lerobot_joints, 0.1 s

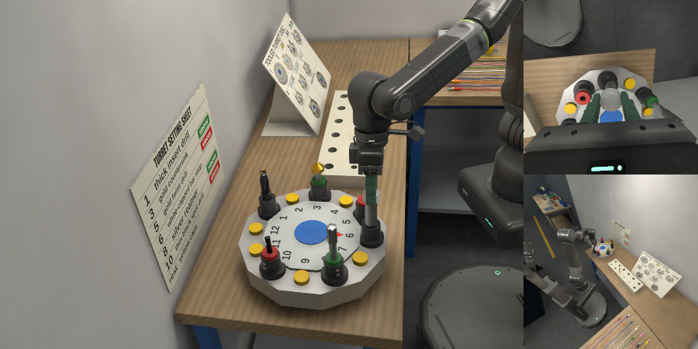R joints -20 23 86 9 64 39, 512 134 196, 7 18 -98, 37 91 19, 35. Torso joints 454. Base. Camera 781 919 895, -5 -80 -60, -98 16 -13
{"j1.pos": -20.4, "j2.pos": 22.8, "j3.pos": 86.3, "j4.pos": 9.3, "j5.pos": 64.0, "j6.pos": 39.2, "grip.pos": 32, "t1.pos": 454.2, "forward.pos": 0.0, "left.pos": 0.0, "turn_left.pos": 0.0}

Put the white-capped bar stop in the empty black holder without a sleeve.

{"j1.pos": -20.1, "j2.pos": 22.6, "j3.pos": 86.6, "j4.pos": 9.4, "j5.pos": 63.8, "j6.pos": 38.9, "grip.pos": 18, "t1.pos": 454.4, "forward.pos": 0.1, "left.pos": 0.0, "turn_left.pos": 0.0}
